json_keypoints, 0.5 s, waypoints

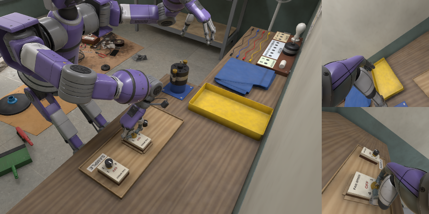R 461 -102 35, 0 0 -100, -28 -96 0, 8, tips 17 30 106, 18 63 108, 7 44 65, -10 42 57. L 524 251 339, 0 0 -100, -100 0 0, 96, tips 15 12 123, 21 -106 124, 4 -106 125, -13 -107 122. Base. Camera 840 -591 761, -35 65 -67, 86 51 5
{"right": {"points": [460.2, -102.6, 154.6, 464.5, -89.1, 34.6, 456.7, -115.8, 34.5], "thumb": [17.2, 30.4, 106.2], "index": [17.8, 62.7, 107.8], "middle": [6.6, 43.7, 64.6], "ring": [-10.0, 41.9, 56.8]}, "left": {"points": [524.3, 251.5, 459.2, 466.5, 251.3, 339.1, 582.5, 251.3, 339.3], "thumb": [15.1, 12.0, 123.1], "index": [21.1, -105.7, 124.2], "middle": [4.0, -106.2, 125.3], "ring": [-12.5, -106.9, 121.5]}, "base": [0.0, 0.0, 0.000]}

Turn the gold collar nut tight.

{"right": {"points": [462.9, -100.5, 154.2, 472.8, -98.8, 34.2, 453.0, -101.8, 34.2], "thumb": [17.9, 35.6, 103.8], "index": [18.9, 56.6, 105.2], "middle": [6.6, 44.7, 62.9], "ring": [-9.9, 42.0, 56.6]}, "left": {"points": [525.1, 251.0, 459.3, 467.1, 250.9, 339.3, 583.1, 251.0, 339.3]}, "base": [-0.6, -0.5, 0.000]}
